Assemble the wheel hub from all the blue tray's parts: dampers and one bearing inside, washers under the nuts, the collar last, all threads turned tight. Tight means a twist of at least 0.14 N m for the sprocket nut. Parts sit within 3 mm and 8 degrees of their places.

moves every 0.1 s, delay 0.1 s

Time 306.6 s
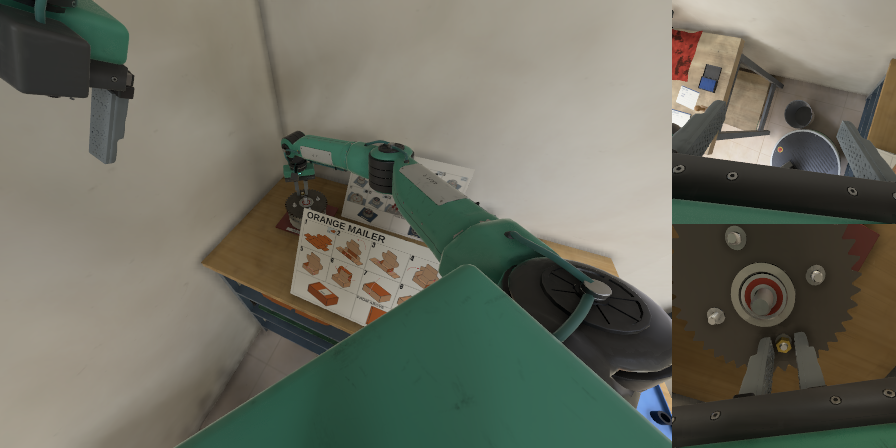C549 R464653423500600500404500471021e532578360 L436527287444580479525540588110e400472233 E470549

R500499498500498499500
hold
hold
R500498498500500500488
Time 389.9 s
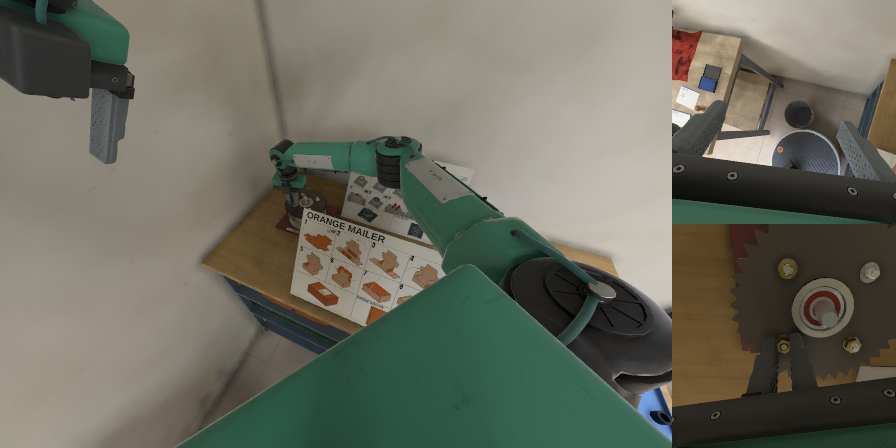C549 R457652408500600500596500471012e536575361 L436527287444580479525540588110e400472233 E470549

R500500498500557500500
R500500498500558501500
R499500498500558501500
R499500498500554500500
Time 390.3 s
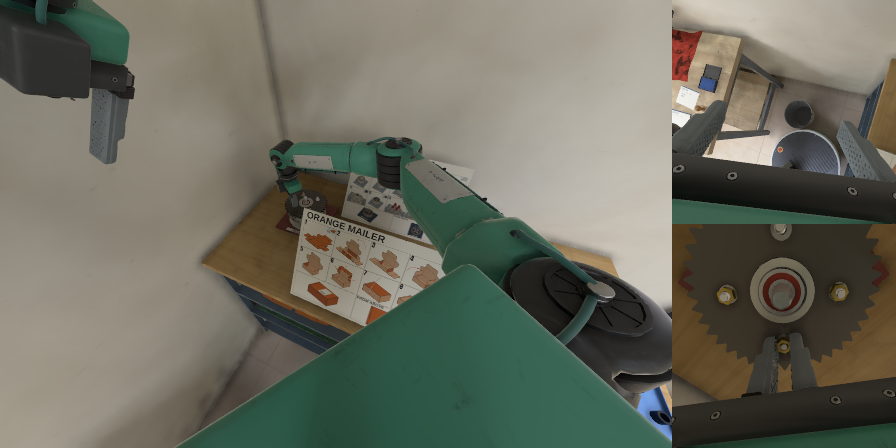C549 R457653408500600500531500405012e536576361 L436527287444580479525540588110e400472233 E470549

R499500498500534500500e495499499
hold
R499500498500502500500
hold
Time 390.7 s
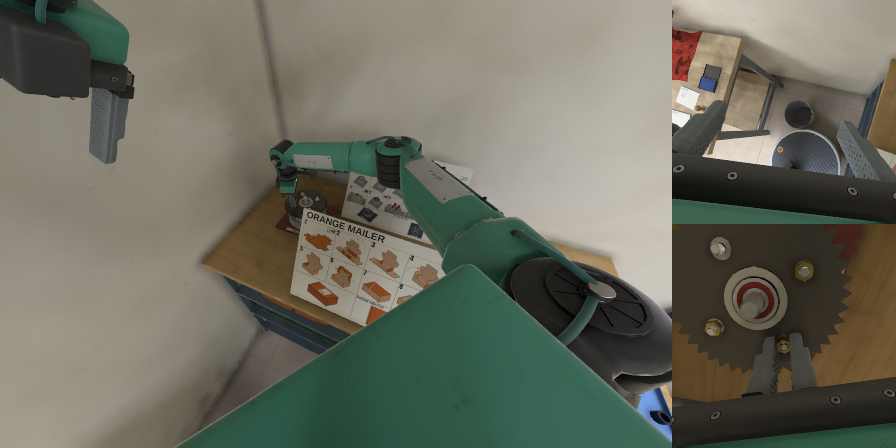C549 R457652408500600500501500400012e536575362 L435527287444580479525540588110e400472233 E470549

hold
R500499499500500500500
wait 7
R500499499500500500510
R500499498500500500509
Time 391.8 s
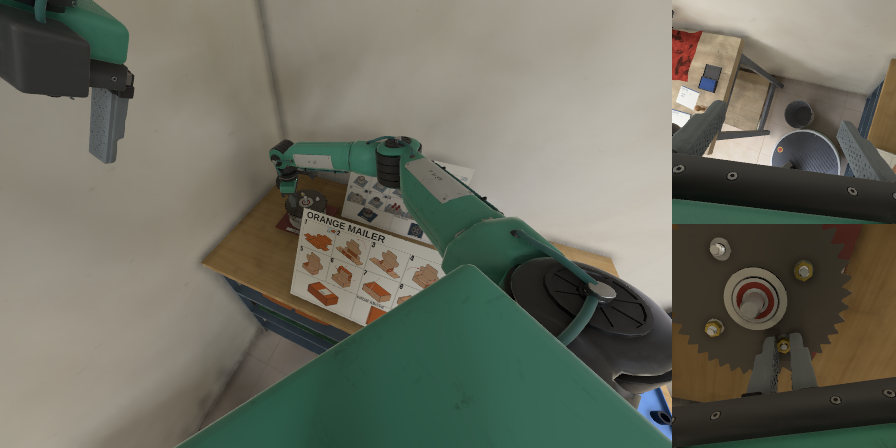C549 R457652408500600499501499400012e536575362 L436527287444580479525540588110e400472233 E470549

hold
R500499498501499500500
hold
hold
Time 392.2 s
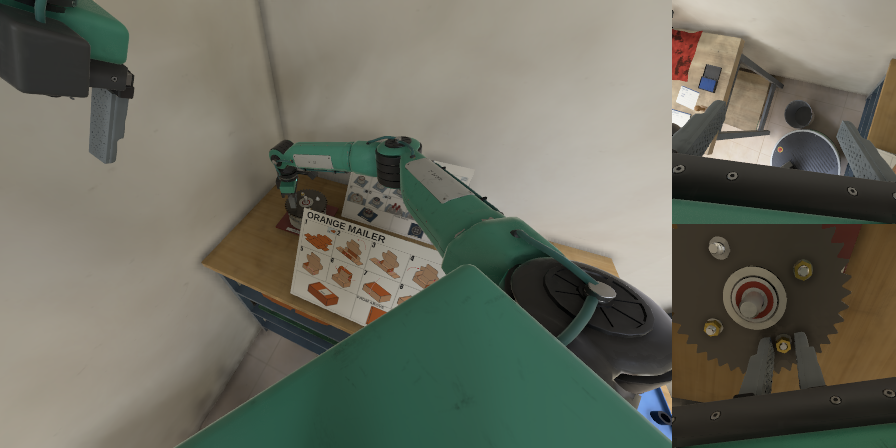C549 R457653407500600500501500400021e536575361 L436527287444580479525540588110e400472233 E470549

hold
R500499499500485500500
R500498499500462500500
R500498498499447500500
